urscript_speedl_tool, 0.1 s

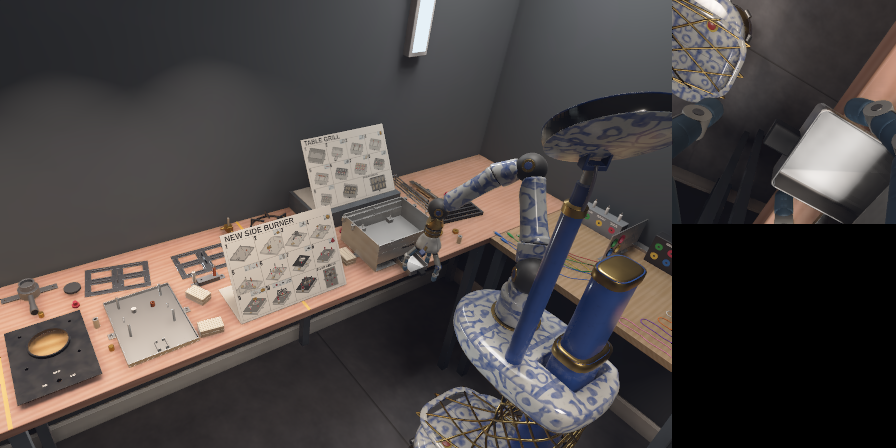R 413 1174 1457, -7 99 -8, -56 3 83, 109, tips 0 -62 147, 54 31 147, -55 31 147. Base. Camera 1202, 5 57 82, 100 -8 0

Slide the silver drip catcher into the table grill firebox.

speedl(in_tool([-0.079, -0.188, 0.001, -0.03, -0.14, 0.00]), a=5)
rq_move(59)
set_thumb([0.000, 0.000, 0.000])
set_index([0.000, 0.000, 0.000])
set_middle([0.000, 0.000, 0.000])
set_base([0.000, 0.000, 0.00])
